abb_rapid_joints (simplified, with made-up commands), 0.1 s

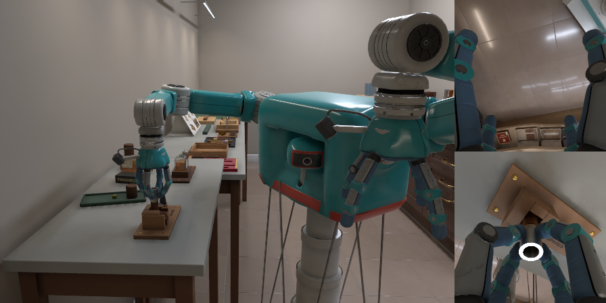R joints 94 35 -76 80 97 -90 -166, 507 -88 102, 0 -1 -100, -64 -77 1, 17, tips 0 -15 122, 16 0 122, 0 16 122, -15 0 122. L joints 137 106 -118 104 -68 101 -69, 350 492 246, 0 0 -100, 0 -100 0, 126, tips 0 73 123, 73 0 123, 0 -73 123, -73 0 123. Torso joints 420. Base. Camera 757 801 441, -45 -86 -24, -89 46 0
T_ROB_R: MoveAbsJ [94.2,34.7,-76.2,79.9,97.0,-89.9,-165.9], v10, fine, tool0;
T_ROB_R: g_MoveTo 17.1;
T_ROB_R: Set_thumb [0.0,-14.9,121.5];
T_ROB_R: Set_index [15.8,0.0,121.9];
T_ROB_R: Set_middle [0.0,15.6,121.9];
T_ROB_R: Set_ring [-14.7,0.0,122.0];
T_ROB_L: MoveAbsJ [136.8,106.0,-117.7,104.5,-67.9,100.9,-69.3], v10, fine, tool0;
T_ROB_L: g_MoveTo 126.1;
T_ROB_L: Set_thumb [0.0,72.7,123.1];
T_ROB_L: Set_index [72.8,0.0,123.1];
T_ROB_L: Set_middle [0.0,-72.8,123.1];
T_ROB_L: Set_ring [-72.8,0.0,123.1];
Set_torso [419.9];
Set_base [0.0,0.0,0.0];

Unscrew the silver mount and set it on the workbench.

T_ROB_R: MoveAbsJ [94.2,34.9,-76.0,80.1,97.1,-89.6,-158.9], v10, fine, tool0;
T_ROB_R: g_MoveTo 21.4;
T_ROB_R: Set_thumb [0.0,-17.9,121.5];
T_ROB_R: Set_index [16.9,0.0,121.4];
T_ROB_R: Set_middle [0.0,18.6,121.9];
T_ROB_R: Set_ring [-15.9,0.0,121.5];
